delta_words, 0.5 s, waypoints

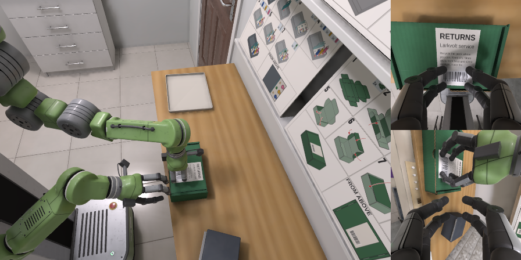R -79 702 271, 76 61 21, 59 -79 16, 24, tips 18 -20 147, 18 20 146, -18 20 147, -18 -20 147. L -35 782 374, 2 100 0, 13 0 -99, 35, tips 19 26 147, 18 -25 146, -18 -26 147, -18 26 147. Base. Camera 862, 3 81 59, 100 -4 0

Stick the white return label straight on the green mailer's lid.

R right 0 tipaway 0 close 1t500500500i500500500m500501500r500500500 L left 2 up 36 away 12 tipaway 0 open 4t500500500i500497501m500500500r500501500 B500500500
